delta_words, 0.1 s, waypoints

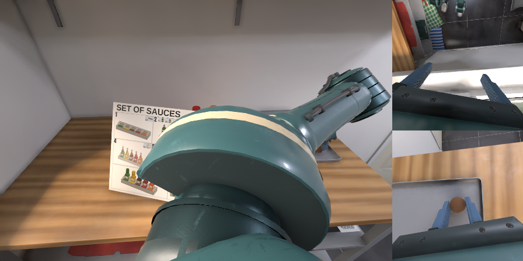R 513 487 569, 49 86 14, 24 2 -97, 34. L -463 143 -165, 0 100 0, -25 0 -97, 110. Base. Head -76 36. Camera 1397, 0 59 81, 100 0 0

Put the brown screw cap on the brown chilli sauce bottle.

R left 34 up 38 away 10 tipnear 4 ccw 9 tipleft 3 close 10 L near 1 B500500500 E501500
